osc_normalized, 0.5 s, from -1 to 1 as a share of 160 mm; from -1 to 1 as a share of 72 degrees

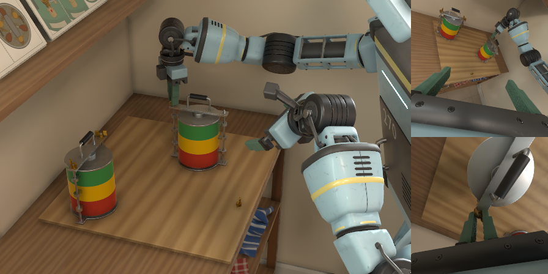R 589 -477 209, 0 0 -100, -36 93 0, 13. L 391 71 438, 33 -77 -55, -71 -59 38, 110. Base. Camera 579 1136 1074, -4 -85 -53, -100 5 0

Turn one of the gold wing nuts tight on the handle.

[0.000, 0.000, 0.000, 0.000, 0.000, 0.000, 0.29, 0.000, 0.000, 0.000, 0.000, 0.000, 0.000, -1.00, 0.000, 0.000, 0.000]
